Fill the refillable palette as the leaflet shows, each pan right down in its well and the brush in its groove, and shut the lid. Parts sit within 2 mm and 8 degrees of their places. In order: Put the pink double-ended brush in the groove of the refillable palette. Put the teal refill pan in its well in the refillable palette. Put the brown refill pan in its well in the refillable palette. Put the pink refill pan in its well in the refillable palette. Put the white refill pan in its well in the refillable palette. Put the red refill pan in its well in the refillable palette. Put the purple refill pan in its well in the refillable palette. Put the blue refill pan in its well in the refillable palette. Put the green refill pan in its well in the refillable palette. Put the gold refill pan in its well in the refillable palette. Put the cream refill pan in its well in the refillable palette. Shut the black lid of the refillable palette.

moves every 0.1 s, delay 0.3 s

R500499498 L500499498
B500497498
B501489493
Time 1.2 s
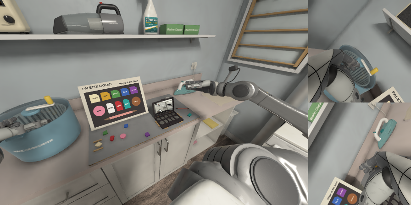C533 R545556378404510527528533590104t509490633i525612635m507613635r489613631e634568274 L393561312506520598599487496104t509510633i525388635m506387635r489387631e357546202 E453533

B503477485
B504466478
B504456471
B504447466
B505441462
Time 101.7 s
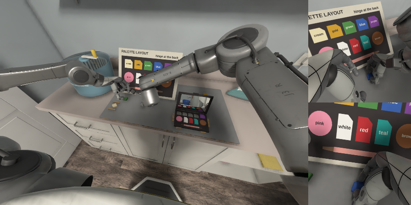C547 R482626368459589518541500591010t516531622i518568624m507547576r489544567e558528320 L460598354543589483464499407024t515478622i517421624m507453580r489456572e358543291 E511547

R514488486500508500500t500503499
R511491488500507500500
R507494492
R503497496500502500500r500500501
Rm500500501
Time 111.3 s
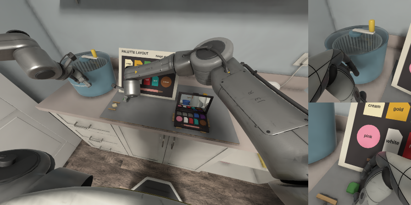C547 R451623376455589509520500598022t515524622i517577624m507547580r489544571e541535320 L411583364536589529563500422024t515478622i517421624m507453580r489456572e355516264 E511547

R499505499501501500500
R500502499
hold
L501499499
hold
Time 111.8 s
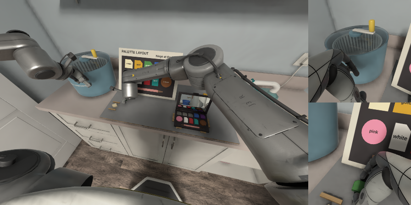C547 R448627376455589510521500598022t515524622i517578624m507547580r489544571e537539320 L411583364536589529563500422024t515478622i517421624m507453580r489456572e355516264 E511547

hold
hold
hold
R500499498
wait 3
Rt501504500i501497500
Rt501505500i501495500
Rt501505500
Rt501505500i500495500
Rt501505500i500495500
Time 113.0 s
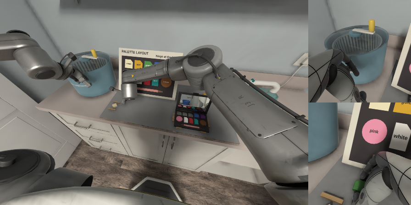C547 R448627376455589510521500598020t516525623i517576624m507547580r489544571e537540319 L411583364536589529563500422024t515478622i517421624m507453580r489456572e355516264 E511547

Rt501505500i500495500
Rt501505500i501495500
Rt500503499i500498499
Rt501505498i501495498m500500497r500500497
Rt500505498
R502497498t501506498i501494498m500500496r500500497
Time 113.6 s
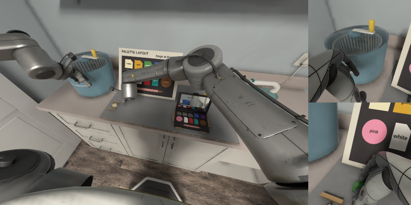C547 R448627376455589510521500598010t517532623i518570624m507547580r489544571e537540320 L411583364536589529563500422024t515478622i517421624m507453580r489456572e355516265 E511547

R503494497t500505499i500496499m500500497r500500497
R508489494500502500500t500504499m500500497r500500497
R514484490500504500500m500500497r500501497
R518483488500506500500
R517486488500506500500r500501500
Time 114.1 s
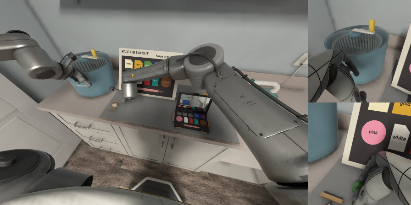C547 R449625376455589510521500598010t517532622i518570624m507547575r489544567e537539319 L411583364536589529563500422024t515478622i517421624m507453580r489456572e355516264 E511547

R512491491
Rt501505499i501495498r500500499
R502499498i501496498m500501499r500500499
Rt500504499m500501500
R501499499500501500500r500500501
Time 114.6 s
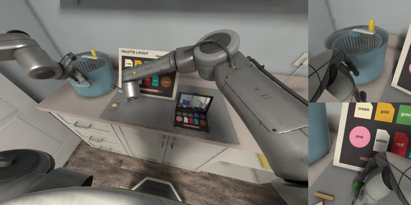C547 R456619371456589514529499596010t517532623i518570624m507547573r489545565e542531320 L411583364536589529563500422024t515478622i517421624m507453580r489456572e355516265 E511547

hold
hold
R506499495500502500500
R513498491500504500500
R524497485500508500500
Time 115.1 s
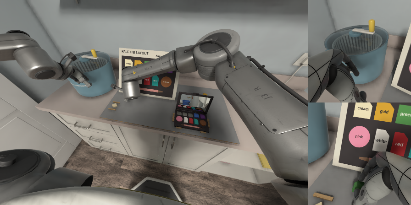C547 R456619371456589514530500595010t517532623i518570624m507548573r489545565e542531320 L411583364536589529563500422024t515478622i517421624m507453580r489456572e355516265 E511547

R533498478500511500500e509487499
R542498472500515499500
R548498469500518499500
R551499467499519499500t500505498i500495498r500500499
R552500467499519499500t501506498m500500499
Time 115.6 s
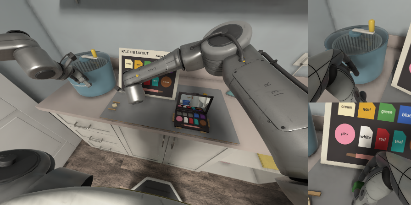C547 R466619365458589520541500591010t517532623i518570624m507548573r489545565e546526319 L411583364536589529563500422024t515478622i517421624m507453580r489456572e355516264 E511547

R552500467499519499500i501494498m500500498r500500498
R552500466500519499500r500501498
R552500467500520499500m500500498
R552500469500521499500
R553500475499522499500
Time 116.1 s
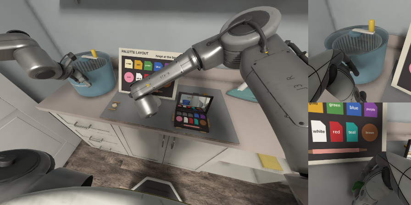C547 R492619349466589532568500573010t517532623i518570624m507548571r489545564e555520319 L411583364536589529563500422024t515478622i517421624m507453580r489456572e355516265 E511547

R555500483499524499500e522502499
R557500491499528499500
R558500498500531499500
R558500503500532499500
R557501505499532499500
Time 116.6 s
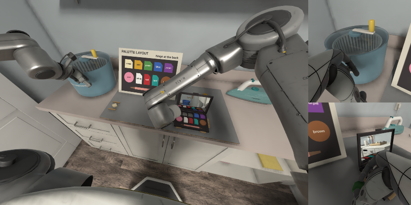C547 R519619338480589542591500542010t517532623i518570624m507548570r489546563e566520319 L411583364536589529563500422024t515478622i517421624m507453580r489456572e355516265 E511547

R551503505499528499500
R542504504500523499500
R528504502500516500500i501495498
R517504500500510500500t500504499i500496499m500500501
R508503500m500500502r500499501
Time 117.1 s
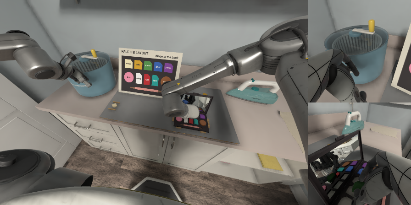C547 R548620340504589545600500492010t517532623i518570624m507548570r489546563e582524316 L411583364536589529563500422024t515478622i517421624m507453580r489456572e355516264 E511547

Rr500499502
Rm500500502
hold
R501500499501500499500
R501503500505499493500
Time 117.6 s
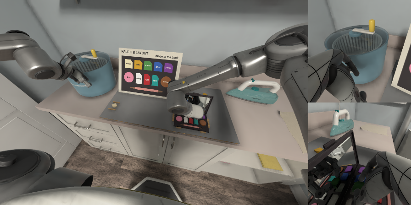C547 R554621341510589545598500480010t517532623i518570624m507548572r489545564e587526316 L411583364536589529563500422024t515478622i517421624m507453580r489456572e355516264 E511547

R501506502510499488500
R500507502508499491500
R499507500
R499504497501500499500
R498502496
R498500497500500501500
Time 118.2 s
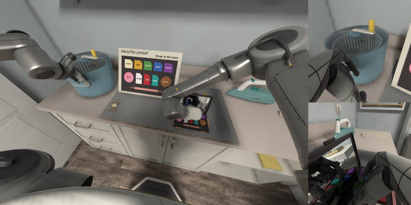C547 R555623342519583552598491480010t517532623i518570624m507548573r489545564e580529318 L411583364536589529563500423024t515478622i517421624m507453580r489456572e355516264 E511547

R499500498499500503500
R501500499498500505500
R502500499498500506500
R502500499
hold
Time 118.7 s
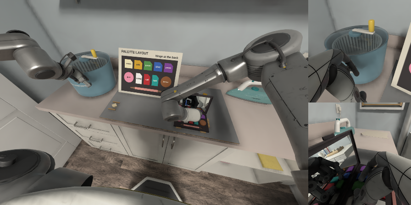C547 R553625341518583553598491480010t517533622i518570625m507548573r489545564e579531319 L411583364536589529563500422024t515478622i517421624m507453580r489456572e355516264 E511547

hold
Rt500502499i500497498r500500501
Rt500501500i500499500r500500501
Rt500499500i500501500r500500499
Rr500500499
Rt500498500i500502500
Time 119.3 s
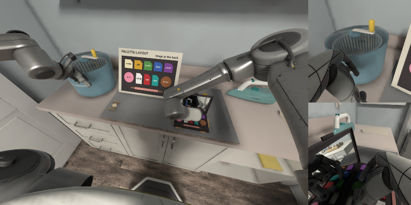C547 R554625342514585551598496480010t517533623i518570624m507548573r489545565e582530318 L411583364536589529563500422024t515478622i517421624m507453580r489456572e355516265 E511547

hold
Rt499497500i499503500
Ri499503500
R501499499499500501500i499504501
R501497500496500503500
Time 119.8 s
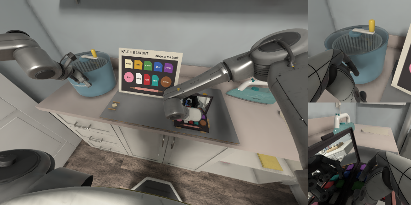C547 R554625342514585551598496480012t516531623i518571624m507548573r489545564e582530318 L411583364536589529563500422024t515478622i517421624m507453580r489456572e355516264 E511547

R502494500493501506500
R503486500495499505500
R503477500498496502500i500499500m500500502r500499502
R503466500500490500500i500497499m500499505r500499505
R503456501500486500500m500499506r500499505e514460483
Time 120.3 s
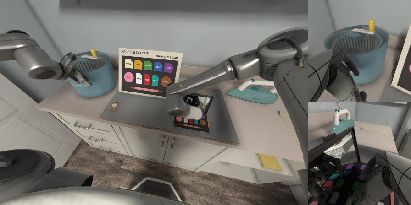C547 R554624342510589545598500480016t516529623i517575625m507548573r489545564e586529317 L411583364536589529563500422024t515478622i517421624m507453580r489456572e355516264 E511547

R505448503500482500500i500498499r500500504e520453475
R508445505500480500500t500501500m499500503r500500503e527453468
R513450509501479500500
R519458515501478500500
R526472524501479500500
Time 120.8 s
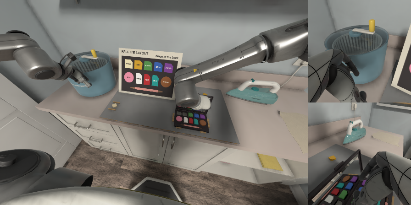C547 R555603343499589546600500503014t516529623i518572624m507547579r489544570e593512309 L411583364536589529563500422024t515478622i517421624m507453580r489456572e355516264 E511547

R533483531500480501500
R539493537500480501500
R542499539501480501500e538511470
R542507538502480501500e530515477
R539515535502481501500
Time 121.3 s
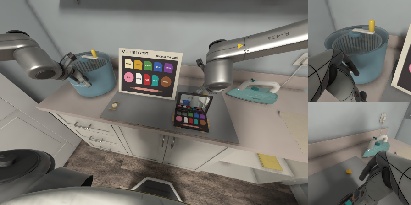C547 R566587355482589542592501539014t516530623i518572624m506547580r489544571e613500290 L411583364536589529563500422024t515478622i517421624m507453580r489456572e355516265 E511547

R534526531501482500500
R530537528501482500500
R526545525501483501500
R525549522501484501500
R522547518501485501500e501528514
